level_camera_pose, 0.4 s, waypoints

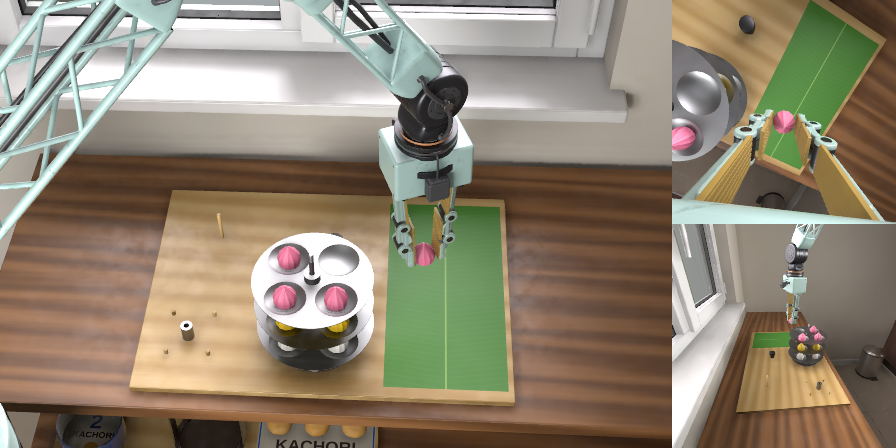R 107 1327 1134, 2 100 1, 96 -3 28, 37. Base. Camera 1509, -2 75 67, 100 2 0
R527832534502600501596497528037 B500500500

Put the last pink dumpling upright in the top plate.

R504824532500600500600500499037
